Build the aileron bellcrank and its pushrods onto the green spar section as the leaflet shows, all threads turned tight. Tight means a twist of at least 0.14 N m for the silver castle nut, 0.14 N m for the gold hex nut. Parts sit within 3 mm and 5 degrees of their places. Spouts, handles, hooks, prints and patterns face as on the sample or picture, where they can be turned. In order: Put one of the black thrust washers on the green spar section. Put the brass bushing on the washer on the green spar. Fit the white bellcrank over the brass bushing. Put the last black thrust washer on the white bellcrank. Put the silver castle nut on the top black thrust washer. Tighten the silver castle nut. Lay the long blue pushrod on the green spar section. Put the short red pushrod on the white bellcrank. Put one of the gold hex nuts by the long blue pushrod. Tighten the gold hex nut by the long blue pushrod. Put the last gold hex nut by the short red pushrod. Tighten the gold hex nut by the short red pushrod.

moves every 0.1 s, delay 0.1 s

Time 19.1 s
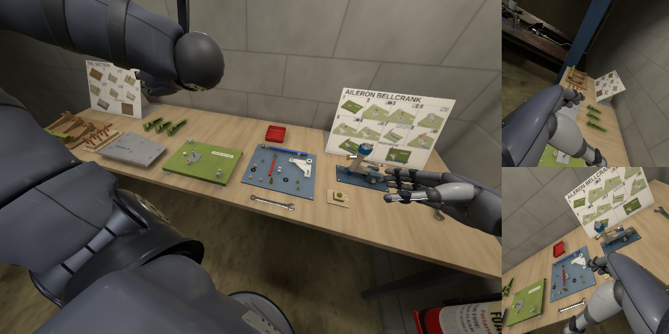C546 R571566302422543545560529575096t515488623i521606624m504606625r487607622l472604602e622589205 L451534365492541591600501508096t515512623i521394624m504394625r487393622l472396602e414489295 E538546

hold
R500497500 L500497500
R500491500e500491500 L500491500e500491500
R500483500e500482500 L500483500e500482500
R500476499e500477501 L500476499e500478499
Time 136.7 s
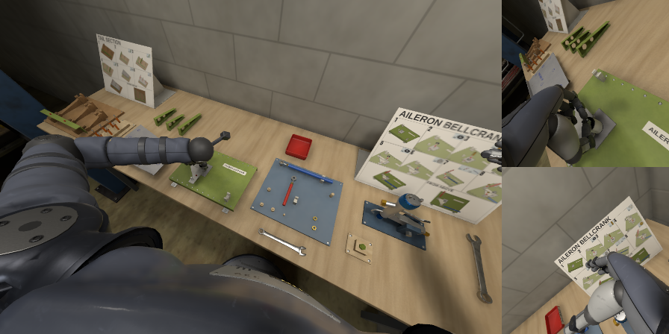C556 R622563304450543575587529540096t515488623i521606624m504606625r487607622l472604602e624590197 L449640348500600500569500428002t518466606i520443608m506457569r490460561l479460555e391574308 E517556

hold
L500501500500506500500m500500497r500499498l500499498
L500501500500518500500
L500501501500532500500
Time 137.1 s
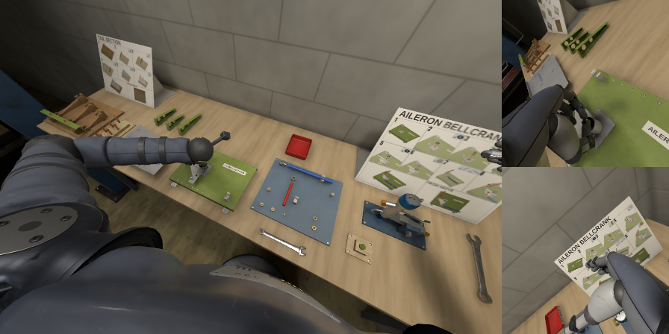C556 R622563304450543575587529540096t515488623i521606624m504606625r487607622l472604602e624590197 L449640349500600500564500423002t518466606i519443608m506456565r491460558l479460552e389572306 E517556

L500501501500545500500m500499498r499499499l500499499
L500501501500553500500
L501501501500555500500
L501501501500552500500m500499499r500499499
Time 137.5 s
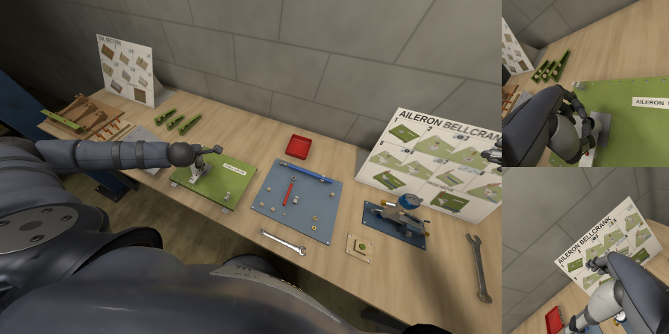C556 R622563304450543575587529540096t515488623i521606624m504606625r487607622l472604602e624590198 L449640349500600500503500400002t518466606i519443608m506456563r490459557l478459551e378563294 E517556

L500501500500543500500
L500501500500535500500
L500501500500532500500
L500501500500530499500e499492501
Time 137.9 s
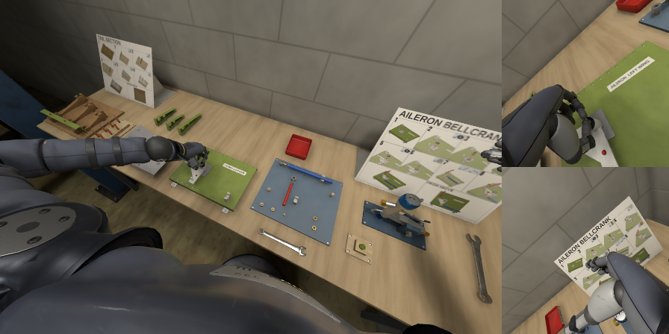C556 R622563304450543575587529540096t515488623i521606624m504606625r487607622l472604602e624590197 L450640349499600500444499417003t518466606i519443608m506455563r490458556l478458551e374558289 E517556

L500501500500528499500
L500501500500526500500
L500501500500526501500
L500501500500529501500
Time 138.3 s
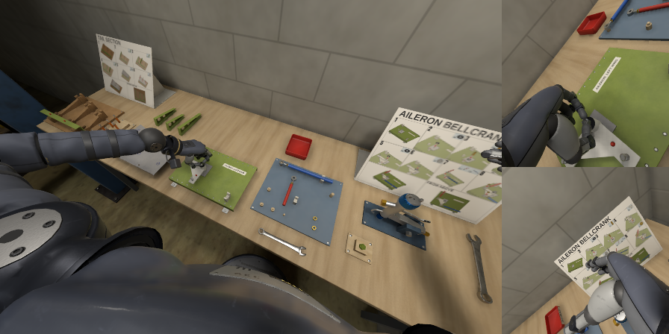C556 R622563304450543575587529540096t515488623i521606624m504606625r487607622l472604602e624590197 L450640349500600500416500446003t518466606i519443608m506455562r490458556l478458551e375556291 E517556

L500501500500532500500
L500501500500534500500
L500501500500538500500
L501501500500546500500e520507528
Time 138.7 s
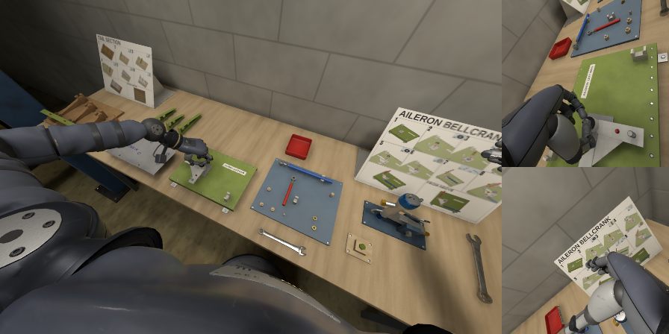C556 R622563304450543575587529540096t515488623i521606624m504606625r487607622l472604602e624590198 L450640349499600500400499490003t518466606i519443608m506455562r490458556l478458551e379559298 E517556

L501501500500553500500
L501501499500556500500
L500501499500556500500
L500501499500555501500e535506532
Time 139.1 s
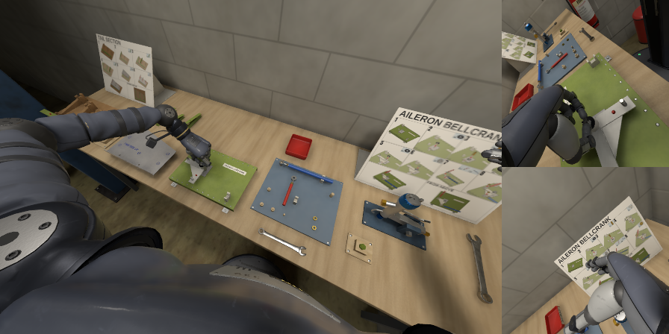C556 R622563304450543575587529540096t515488623i521606624m504606625r487607622l472604602e624590197 L451640349501600500422500562003t518466606i519443608m506455562r490458556l478458551e391563311 E517556

L500501499500555501500
L500501499500556501500
L500501499500552501500e529501520
L500501500500544501500
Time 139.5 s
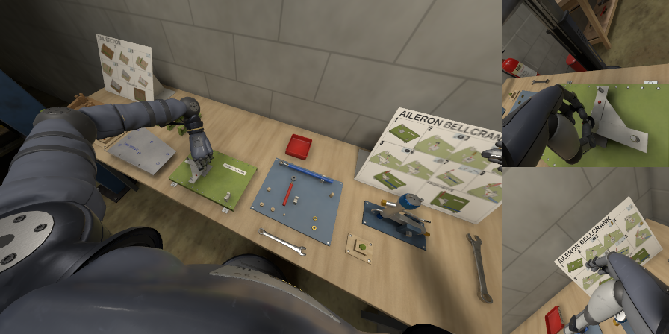C556 R622563304450543575587529540096t515488623i521606624m504606625r487607622l472604602e624590197 L450640348501600500491500600003t518466606i519443608m506455562r490458556l478458551e404564321 E517556

L500501500500531501500t500495498i500505498r500499500
L500501500501515501500t500499500i500501500r500500499
Lt500501500i500499500r500501500
Lt500503500i501497500r500501500
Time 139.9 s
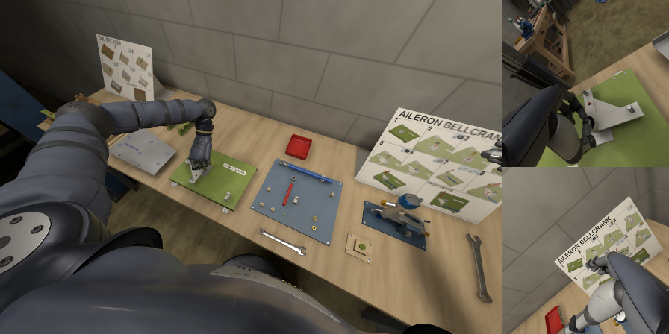C556 R622563304450543575587529540096t515488623i521606624m504606625r487607622l472604602e624590197 L450640348501600500528500596003t519467607i519443608m506455562r490458556l478458551e407564323 E517556

Lt500504500i500496500
Lt500504500i500496500r500499500
Lt500501500i499496500m500501503r500500502l500501501
Lt499500500m500501506r500501503l501503503
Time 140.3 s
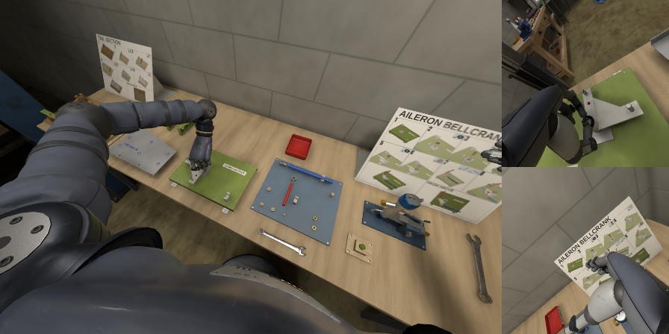C556 R622563304450543575587529540096t515488623i521606624m504606625r487607622l472604602e624590197 L450640348500600500528500596009t519471607i519438608m506455563r490458556l478459551e407564323 E517556

L500500500500494500500r500501507l500502505
L500500501500481500500i499499500m500500506l500501503
L500500501500466500500m500500506r500501504l500500502e487500492
L499500501500454500500m500501505r500500502l501500502
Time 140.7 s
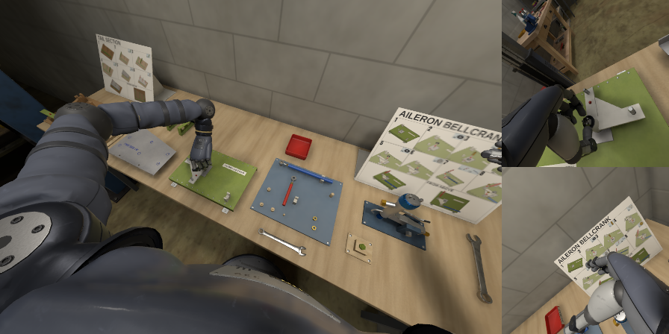C556 R622563304450543575587529540096t515488623i521606624m504606625r487607622l472604602e624590197 L450640348500600500509500600010t518471607i518436608m506456570r490460563l478461555e404565321 E517556

L499500501500448500500r500500502
L499500501500445500500e468496476
L500499501500445499500m500500501r500500502l500500502
L500499501500445499500
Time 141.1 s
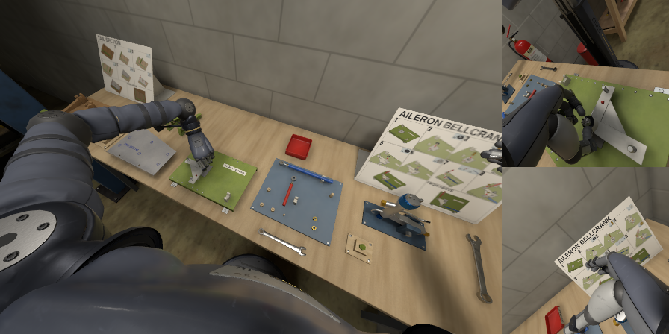C556 R622563304450543575587529540096t515488623i521606624m504606625r487607622l472604602e624590197 L450640349499600500437500577009t518471607i518436608m506457574r490460565l479461557e392563312 E517556

L499500500501445500500l500500502
L499500500501445500500
L499499500501449499500e475486469
L499499500501458499500
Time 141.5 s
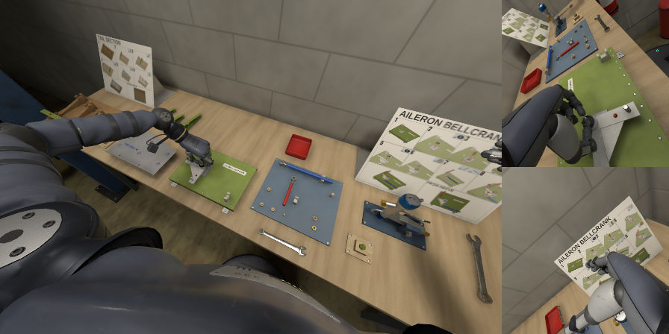C556 R622563304450543575587529540096t515488623i521606624m504606625r487607622l472604602e624590197 L450640349499600499400499507009t518471607i518435608m506457574r490460566l479461559e380559298 E517556

L500500500501464499500
L500500500500467500500
L500500499500470500500
L500499499500473500500
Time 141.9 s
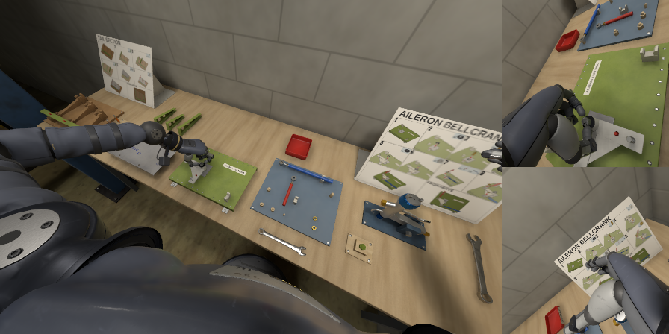C556 R622563304450543575587529540096t515488623i521606624m504606625r487607622l472604602e624590197 L450640349499600500410499456009t518471607i518435608m506457574r490460566l479461559e375556292 E517556

L500500499500474499500
L500500500500473500500
L499500500500472500500
L499500501500470500500
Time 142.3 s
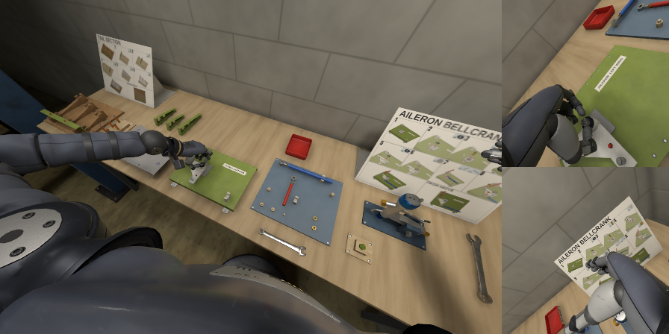C556 R622563304450543575587529540096t515488623i521606624m504606625r487607622l472604602e624590197 L450640349500600499434499425009t518471607i518435608m506457574r490460566l479461559e375557290 E517556

L499500500500468500500
L500499501501463500500
L500500501501455500500
L500500500500448500500
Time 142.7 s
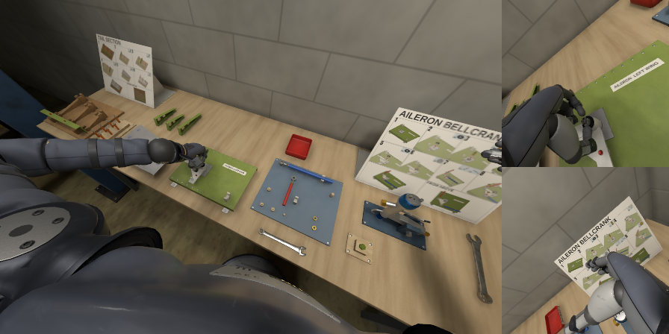C556 R622563304450543575587529540096t515488623i521606624m504606625r487607622l472604602e624590198 L449640349500600500480500402009t518471607i518435608m506457574r490460566l479461559e377561294 E517556

L500500499500445500500e528522534
L500500499500448501500
L500500499500456501500
L500501498499469501500
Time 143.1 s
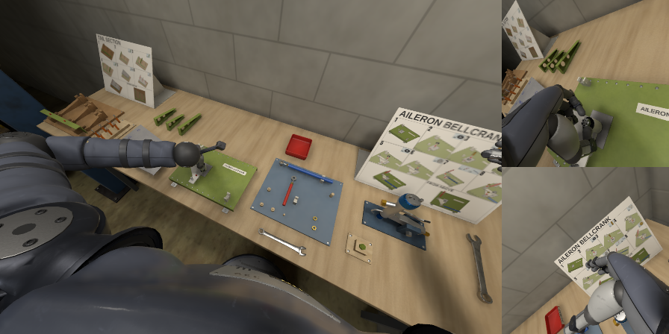C556 R622563304450543575587529540096t515488623i521606624m504606625r487607622l472604602e624590197 L449640349501600501554500416009t518471607i518435608m506457574r490460566l479461559e389570306 E517556

hold
L500500500499496500500
hold
Lt500495500i501505500
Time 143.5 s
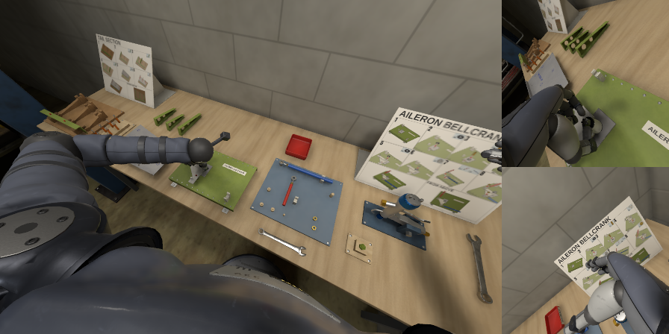C556 R622563304450543575587529540096t515488623i521606624m504606625r487607622l472604602e624590197 L449640349500600500570500428009t518471607i518435608m506457574r490460566l479461559e391572309 E517556

hold
Li501505500
Lt500501500i500505500
Lt500503499i500505500
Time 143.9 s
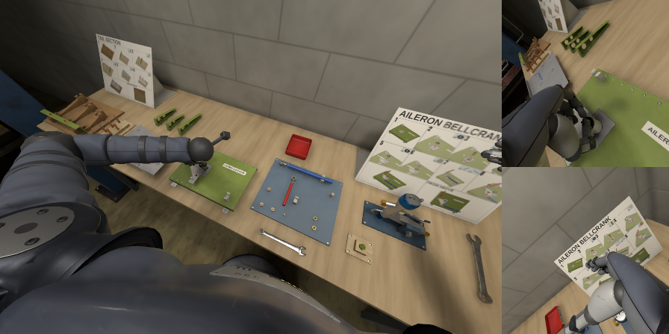C556 R622563304450543575587529540096t515488623i521606624m504606625r487607622l472604602e624590197 L449640348500600500570500428003t518467607i519441608m506457574r490460566l479461559e391572309 E517556

Lt500502499i500501499
Lt500497498i500503498m500500499r500500499l500500499
Lt500493497i501505496m500500497r500500497l500500497
Lt501491496i502508495l501500497
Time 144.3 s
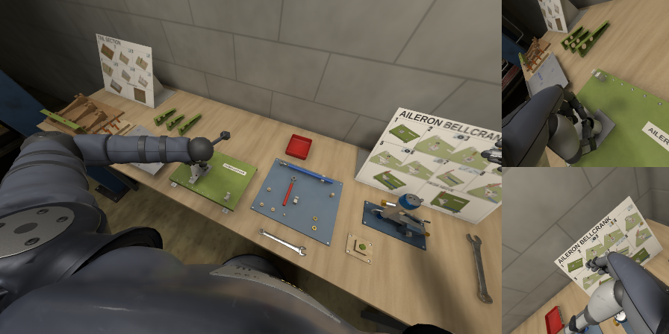C556 R622563304450543575587529540096t515488623i521606624m504606625r487607622l472604602e624590197 L449640349500600500569500428003t518468606i518443607m507457574r490460566l479461559e392572309 E517556

Lm500500497r500500497
Lt501491496i502510495m500500497r500500497l501499498
Lm500500497l500500498
Lm500500497r500500497l500500498
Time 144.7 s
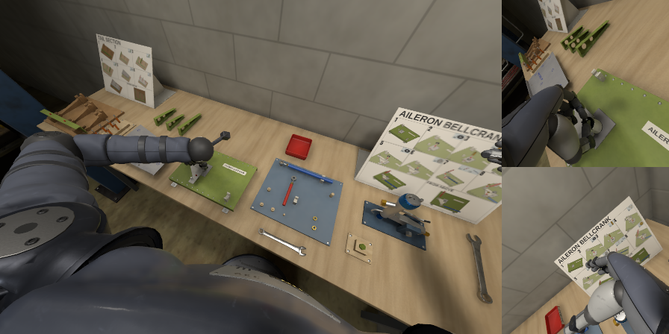C556 R622563304450543575587529540096t515488623i521606624m504606625r487607622l472604602e624590197 L449640348500600500569500428002t518466606i519442608m507457570r490460562l479460556e392572309 E517556

Lm500500497r500500497l500500498
hold
L500501500500507500500m500500497r500499497l500499498
L500501500500520500500
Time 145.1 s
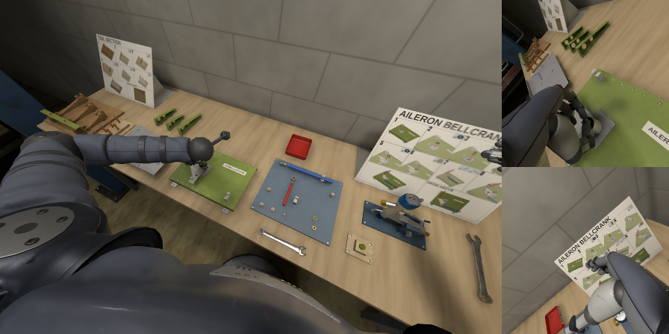C556 R622563304450543575587529540096t515488623i521606624m504606625r487607622l472604602e624590197 L449640349500600500569500427002t517466606i519442608m507457566r491460559l479460553e391572308 E517556

L500501501500534500500
L500501501500546500500m500499498r499499499l500499499
L500501501500553500500
L500501501500555500500
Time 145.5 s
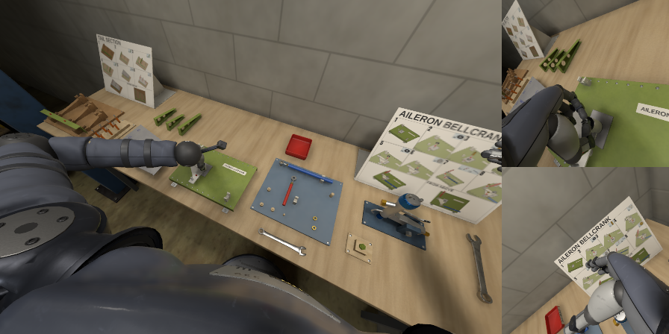C556 R622563304450543575587529540096t515488623i521606624m504606625r487607622l472604602e624590198 L449640349500600500521500402002t518466606i519443608m507456564r490459557l479459552e380564298 E517556

L500501501500551500500m500499499r500499499l500499499e482477477
L500501500500542499500
L500501500500534499500
L500501500500531500500
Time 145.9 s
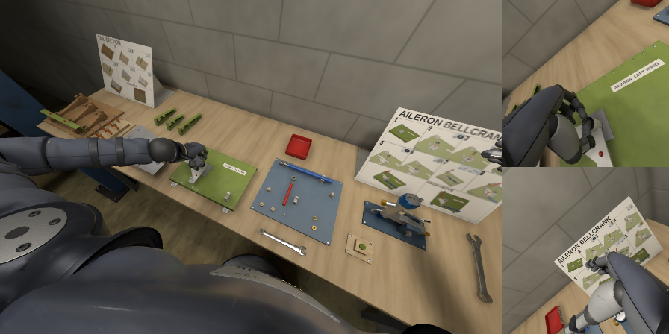C556 R622563304450543575587529540096t515488623i521606624m504606625r487607622l472604602e624590197 L449640349500600499453499412002t518466606i519442608m507455563r490458556l478458551e375557290 E517556

L500501500500529500500
L500501500500527500500
L500501500500526500500
L500501500500527500500
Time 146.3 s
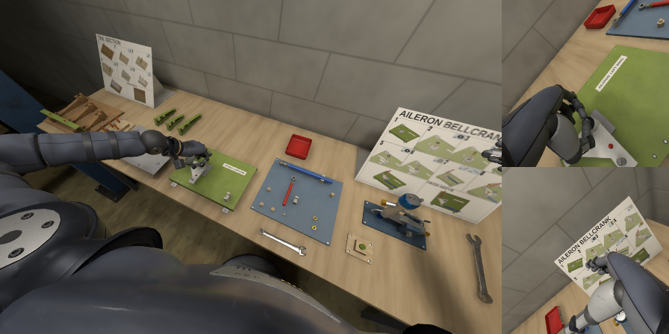C556 R622563304450543575587529540096t515488623i521606624m504606625r487607622l472604602e624590197 L450640349500600499421499438002t518466606i519442608m507455562r490458556l478458551e375556291 E517556

L500501501500529500500
L500501500500531500500
L500501500500532500500e510500517
L500501500500536500500
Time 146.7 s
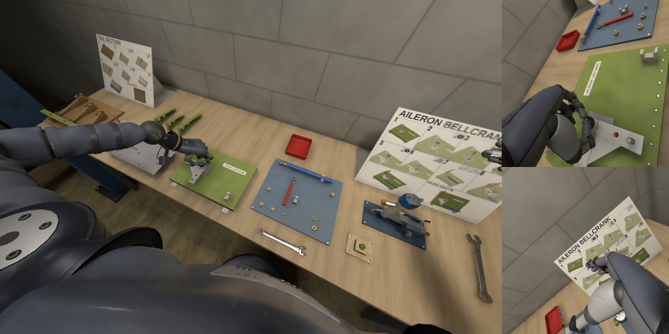C556 R622563304450543575587529540096t515488623i521606624m504606625r487607622l472604602e624590198 L450640349500600500403500477002t518466606i519442608m507455562r490458556l478458551e378557296 E517556

L501501500500545500500
L501501500500552500500
L501501500500555500500
L501501499500556500500e533508533
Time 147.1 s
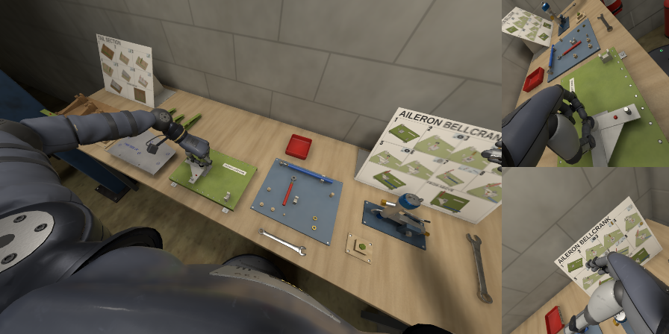C556 R622563304450543575587529540096t515488623i521606624m504606625r487607622l472604602e624590198 L450640349500600500410500543002t518466606i519443608m507455562r490458556l478458551e388561308 E517556

L500501499500556500500
L500501499500556501500e535503529
L500501499500556501500
L500501499500552501500
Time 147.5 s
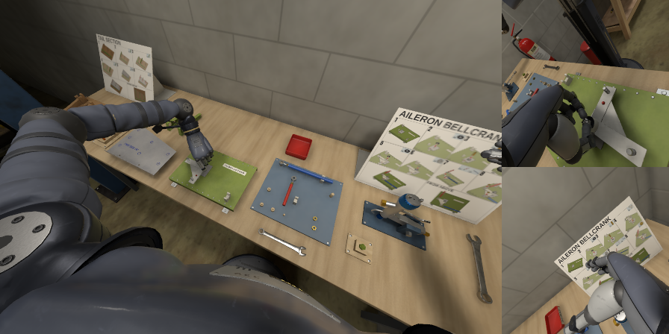C556 R622563304450543575587529540096t515488623i521606624m504606625r487607622l472604602e624590197 L450640348501600500470500595002t518466606i519443608m507455562r490458556l478458551e401562320 E517556

L500501500500544501500e523497515
L500501500500533501500t501495497i501506497
L500501500501517501500t500499500i500501500
Lt500501500i500499500
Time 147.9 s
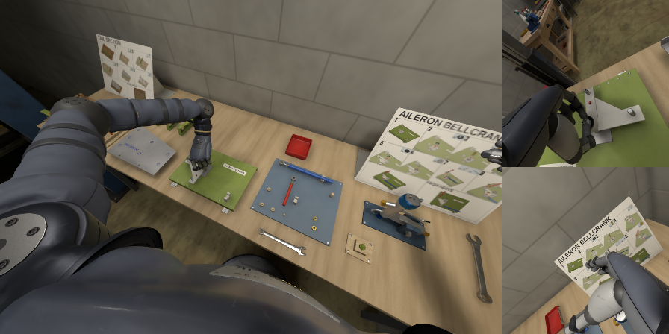C556 R622563304450543575587529540096t515488623i521606624m504606625r487607622l472604602e624590197 L450640348501600499526500597003t519466606i519443608m507455562r490458556l478458551e407562324 E517556

L500501500500501501500t500503501i500497500
Lt500504500i500496500
Lt500505501i500496500
Lt499502500i499496500m500501503r500501502l500501501
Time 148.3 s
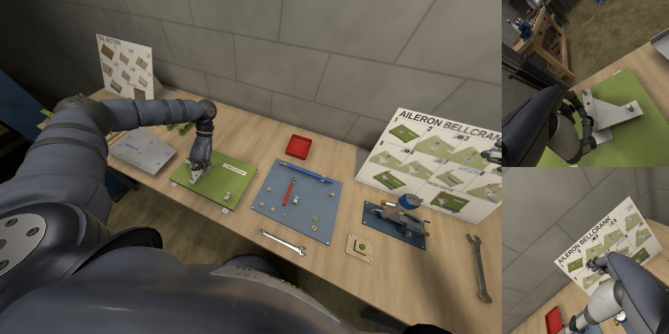C556 R622563304450543575587529540096t515488623i521606624m504606625r487607622l472604602e624590197 L450640348500600499528500596008t518470607i519439608m507455562r490458556l478458551e408562324 E517556

Lt499500500m500501506r500503503l501503503
L500499501501495500500r500501506l500501504
L500500501500482500500m500500506r500501504l500501503
L500500500500467500500i499500500m500500506r500500503l500501506
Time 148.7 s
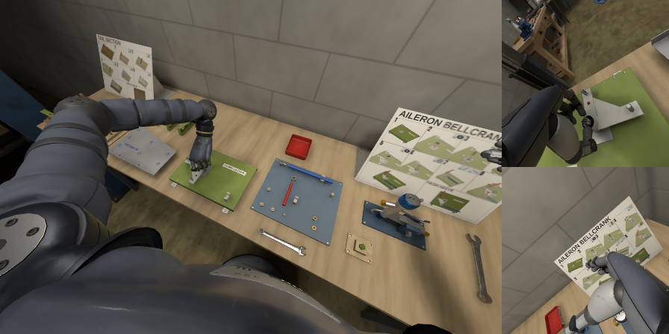C556 R622563304450543575587529540096t515488623i521606624m504606625r487607622l472604602e624590197 L450640348500600500522500598010t518471607i518436608m507456568r490460560l478460554e407562323 E517556

L500500500500455500500r500500502
L499500501500448500500r500500502e473499482
L499500501500446500500m500500501r500500502
L499500501500445500500r500500502
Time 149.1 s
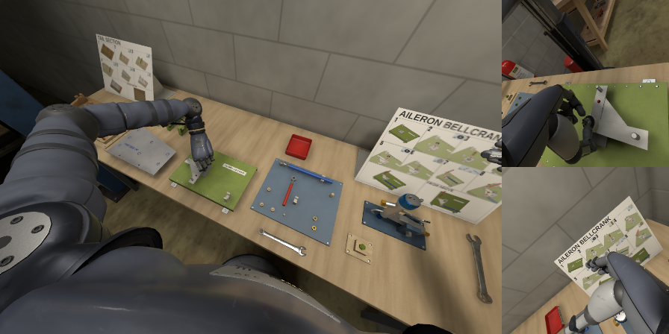C556 R622563304450543575587529540096t515488623i521606624m504606625r487607622l472604602e624590197 L451640349499600500456500590009t518471607i518436608m507456573r490460563l478461559e396562316 E517556

L499500501500445499500r500500502e465494468
L499499501501445499500r500500502
L499499501501445500500m500500501
L499500500501449500500
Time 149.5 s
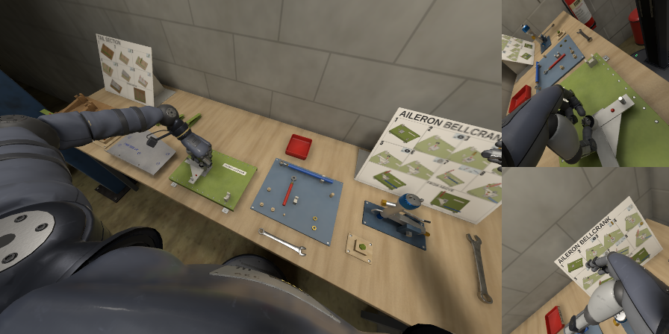C556 R622563304450543575587529540096t515488623i521606624m504606625r487607622l472604602e624590197 L450640349499600500404499529009t518471607i518436608m507456574r490460566l478461559e382559302 E517556

L500500499501457499500
L500500499501464499500
L500500500500468500500
L500500500500471500500
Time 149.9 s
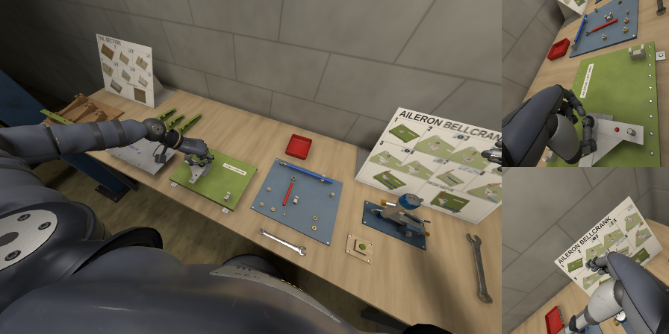C556 R622563304450543575587529540096t515488623i521606624m504606625r487607622l472604602e624590197 L450640349499600500405499468009t518471607i518436608m507456574r490460566l478461559e376557293 E517556

L500499500500473499500
L500500499500474499500
L500500499500474500500
L499500500500473500500
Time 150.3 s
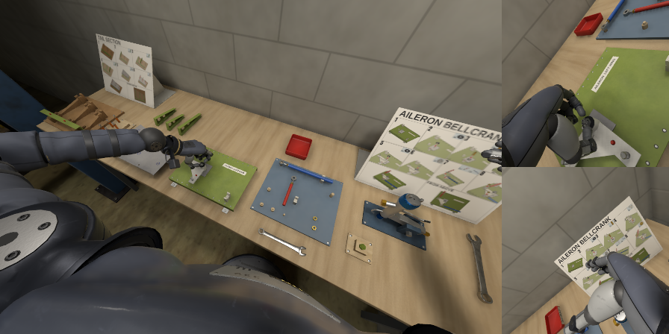C556 R622563304450543575587529540096t515488623i521606624m504606625r487607622l472604602e624590197 L450640349500600500425500434009t518471607i518436608m507456574r490460566l478461559e375556290 E517556

L499500500500470500500
L499500500500468500500
L500499501500466500500
L500500501500458500500
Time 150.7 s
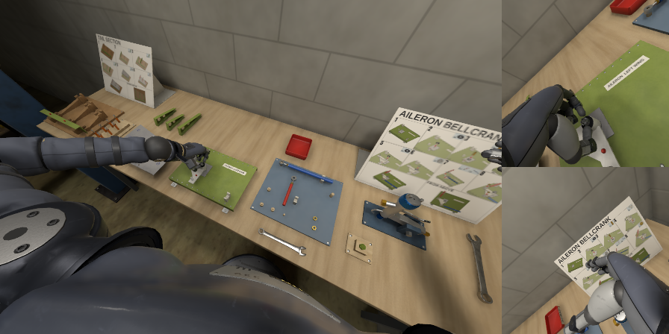C556 R622563304450543575587529540096t515488623i521606624m504606625r487607622l472604602e624590197 L449640349500600499461499408009t518471607i518436608m507456574r490460566l478461559e376559292 E517556

L500500500500449500500
L500500499500445501500
L500500499500447501500e531523534
L501500499500454501500
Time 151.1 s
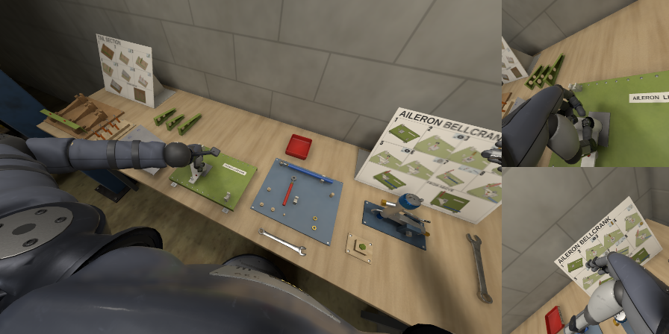C556 R622563304450543575587529540096t515488623i521606624m504606625r487607622l472604602e624590197 L449640349501600500533500406009t518471607i518436608m507456574r490460566l478461559e385568303 E517556

L500500499500465501500
L500501498499481501500
hold
L500500500499499500500
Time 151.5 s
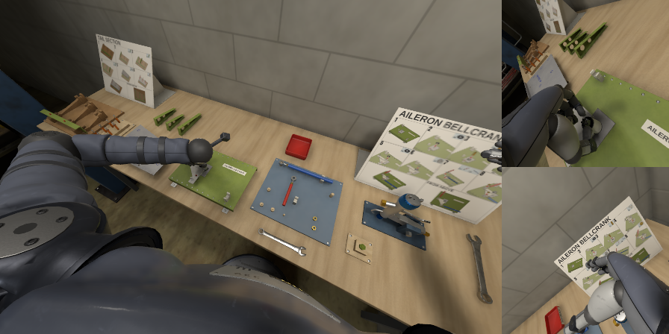C556 R622563304450543575587529540096t515488623i521606624m504606625r487607622l472604602e624590197 L449640348500600500569500428009t518471607i518436608m507456574r490460566l478461559e391572309 E517556

Lt500495500i501505500
L500500500500500500500
L500500500i501505500
Lt500498500i500505500
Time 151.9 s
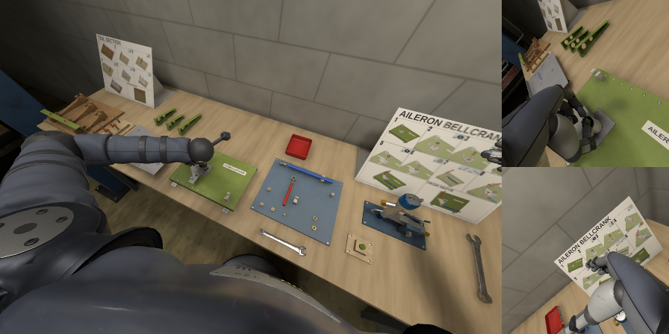C556 R622563304450543575587529540096t515488623i521606624m504606625r487607622l472604602e624590197 L449640348500600500569500428004t518467607i518440608m507456574r490460566l478461559e392572309 E517556

Lt500503500i500503500
Lt500499498i500503498m500500499r500500499
Lt500495496i501506496m500500497r500500497l501499498
Lt501492495i502508494
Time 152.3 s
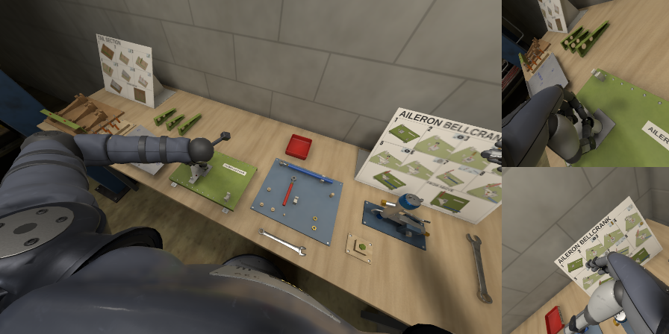C556 R622563304450543575587529540096t515488623i521606624m504606625r487607622l472604602e624590197 L449640348500600500569500428002t517467606i518442608m507456573r490460565l478461559e392572309 E517556

Li502508495m500500497r500500497l501499497
Lt501491496i502510495m500500497r500500497
Lm500500497r500500497l500500498
Lm500500497r500500497l500500498
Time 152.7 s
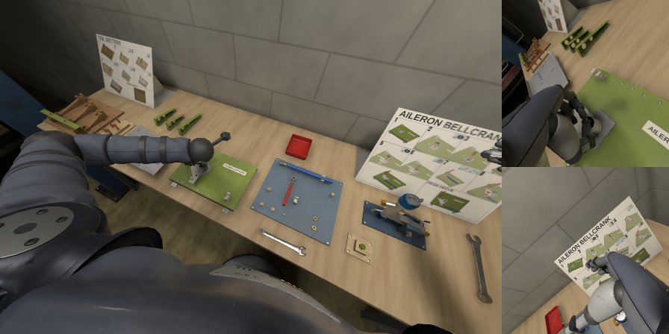C556 R622563304450543575587529540096t515488623i521606624m504606625r487607622l472604602e624590197 L449640348500600500569500428002t518466606i519442608m507456569r490460561l479460556e392572309 E517556

Lm500500497r500500497l500500498
L500500500500503500500
L500500500500515500500m500500497r500499497l500499498
L500500501500530500500
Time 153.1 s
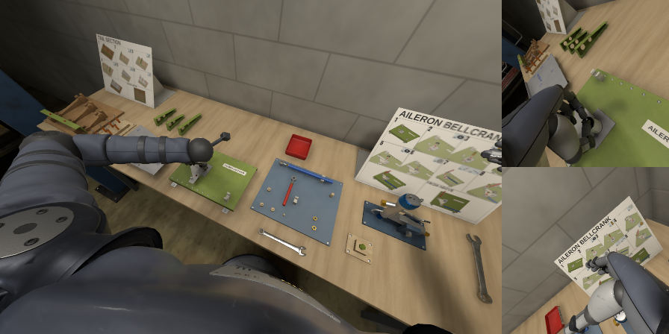C556 R622563304450543575587529540096t515488623i521606624m504606625r487607622l472604602e624590197 L449640348500600500562500422002t518466606i519442608m507456566r490460558l479460553e390571307 E517556

L500501501500543500500m500500497l500499498
L500501501500551500500
L501501501500554500500m500499498r499499499l500499499
L501501501500553500500
